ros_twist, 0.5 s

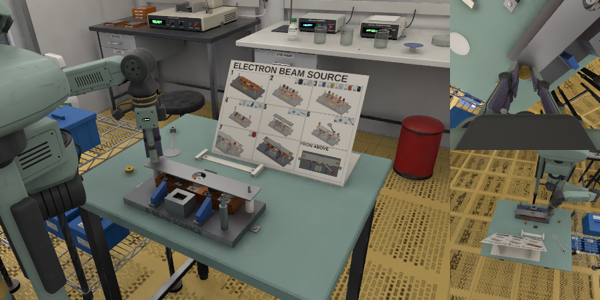R 531 10 100, 0 0 -100, -76 -65 0, 24. Base. Camera -97 -651 595, 72 49 -49, 54 -84 -5

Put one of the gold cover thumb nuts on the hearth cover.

twist: {linear: {x: 0.000, y: 0.000, z: 0.000}, angular: {x: 0.00, y: 0.00, z: 0.01}}
gripper: {position: 0.039}
cmd_vel: {linear: {x: 0.000, y: 0.000}, angular: {z: 0.000}}
